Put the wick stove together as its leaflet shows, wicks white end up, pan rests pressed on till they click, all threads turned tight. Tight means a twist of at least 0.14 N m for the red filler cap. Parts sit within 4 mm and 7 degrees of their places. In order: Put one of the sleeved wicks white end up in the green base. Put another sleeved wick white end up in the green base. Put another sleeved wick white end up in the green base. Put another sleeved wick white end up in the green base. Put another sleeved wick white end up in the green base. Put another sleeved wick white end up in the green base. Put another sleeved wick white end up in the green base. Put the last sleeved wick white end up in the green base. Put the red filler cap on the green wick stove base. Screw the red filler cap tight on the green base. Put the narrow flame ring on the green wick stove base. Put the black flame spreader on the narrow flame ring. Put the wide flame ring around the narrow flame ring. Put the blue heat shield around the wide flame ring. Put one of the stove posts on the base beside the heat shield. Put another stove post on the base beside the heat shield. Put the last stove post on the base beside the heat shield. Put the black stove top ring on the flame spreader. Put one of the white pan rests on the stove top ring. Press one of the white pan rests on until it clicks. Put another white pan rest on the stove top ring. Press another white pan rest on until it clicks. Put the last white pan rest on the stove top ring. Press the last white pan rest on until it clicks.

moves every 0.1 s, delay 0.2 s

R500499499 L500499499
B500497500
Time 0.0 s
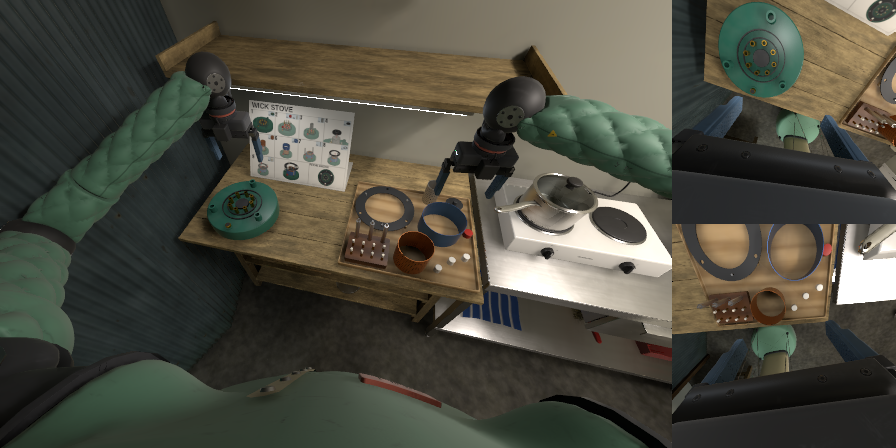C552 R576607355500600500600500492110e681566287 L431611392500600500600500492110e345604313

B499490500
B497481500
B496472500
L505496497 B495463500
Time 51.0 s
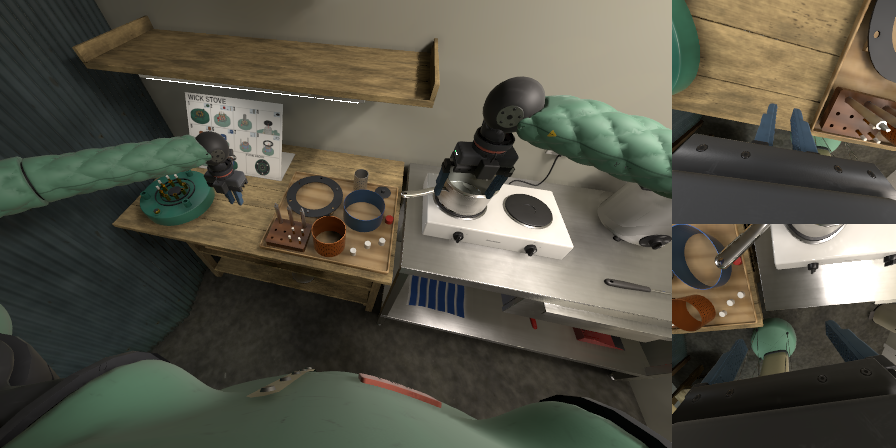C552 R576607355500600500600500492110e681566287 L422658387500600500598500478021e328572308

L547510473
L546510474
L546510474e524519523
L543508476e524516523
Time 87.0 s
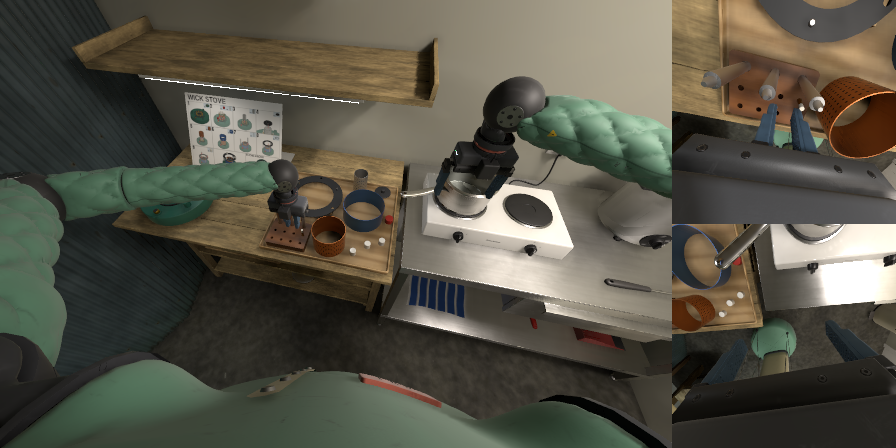C552 R575607355500600500600500492110e680566286 L468666373500600500598500478021e351588329

hold
hold
hold
hold
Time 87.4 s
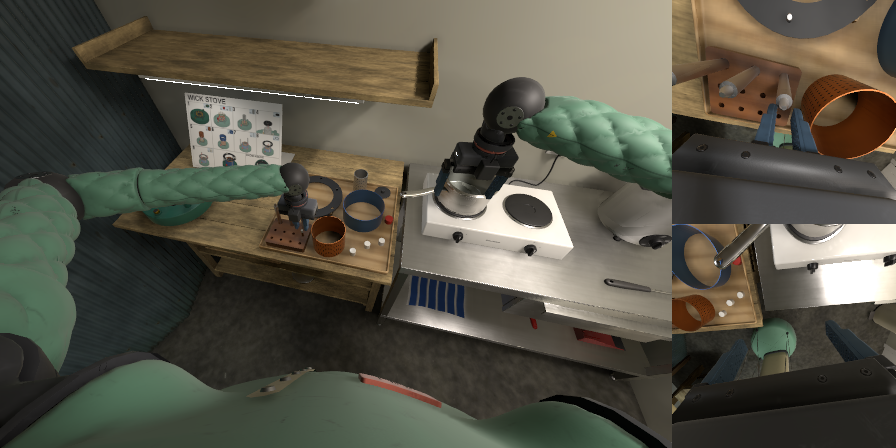C552 R575607355500600500600500492110e680566286 L470667372500600500598500478021e353589330

hold
hold
L498499499
hold
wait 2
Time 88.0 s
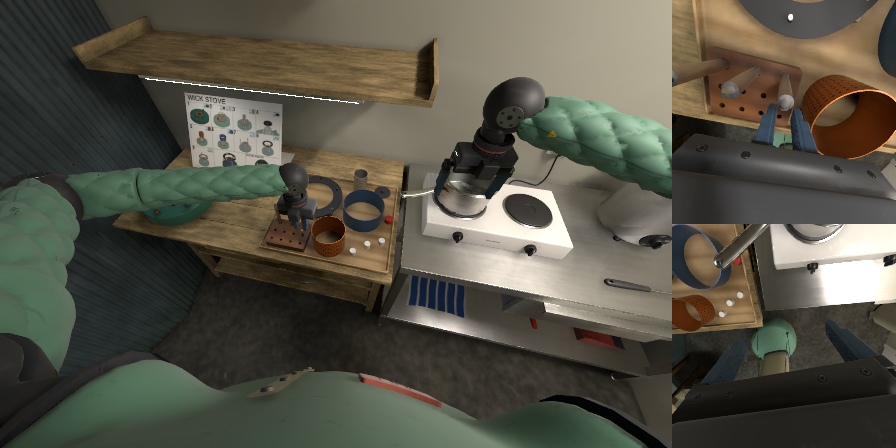C552 R575607355500600500600500492110e680566286 L470667372500600500598500478021e353589330

L499506499
L499512499
L499515499
L499513500
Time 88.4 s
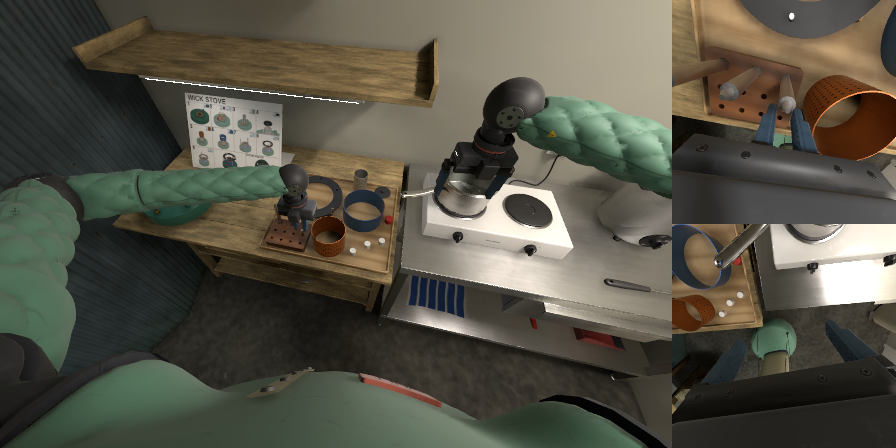C552 R575607355500600500600500492110e680566287 L470670372500600500598500478021e353591330

L499508499
hold
hold
L500499499500500500479
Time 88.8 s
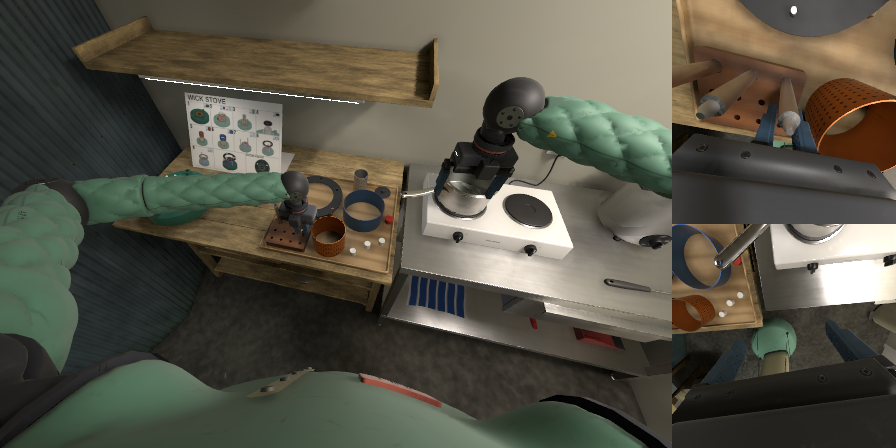C552 R575607355500600500600500492110e680566286 L470674372500600500598500478021e353593329

hold
hold
L499498499
hold
hold
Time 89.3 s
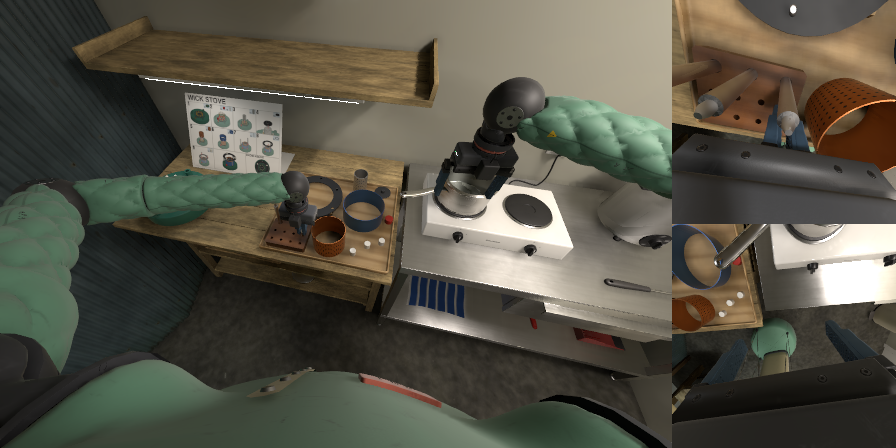C552 R575607355500600500600500492110e680566286 L470674372500600500598500478007e354593329

hold
L499493499
L499484499
L498470499
L496458500e497481506
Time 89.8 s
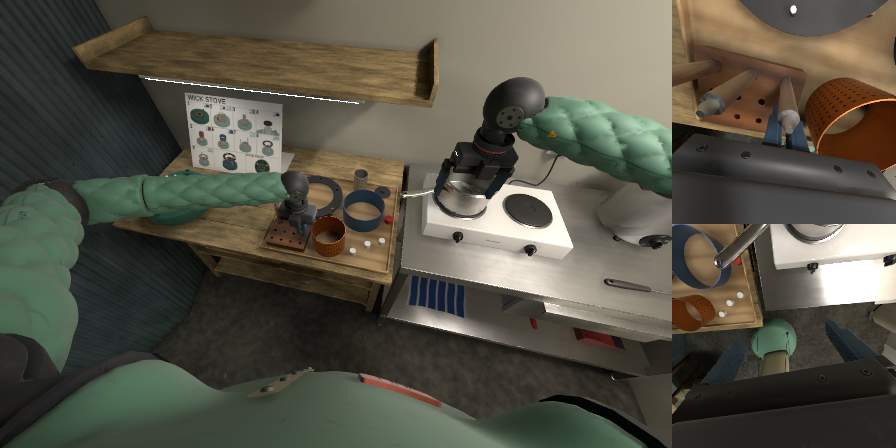C552 R575607355500600500600500492110e680566286 L470671372500600500598500478007e353591329

L491450503e493476504
L484448505e489476499
L473453508e483476492
L465461512e479477487
